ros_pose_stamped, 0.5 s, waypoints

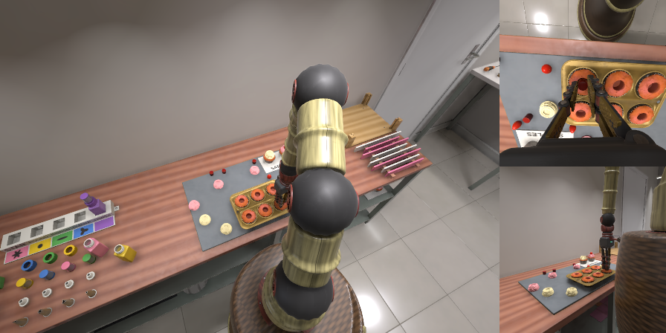R 346 -295 77, 0 0 -100, 15 99 0, 21. Camera 35 141 1045, 47 -36 -80, -61 -79 0
pose: {position: {x: 0.3456, y: -0.2950, z: 0.0767}, orientation: {x: -0.077, y: -0.997, z: -0.001, w: 0.002}}
gripper: {position: 0.0208}

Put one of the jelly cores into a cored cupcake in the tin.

pose: {position: {x: 0.3451, y: -0.2950, z: 0.0713}, orientation: {x: -0.077, y: -0.997, z: -0.002, w: 0.002}}
gripper: {position: 0.0318}
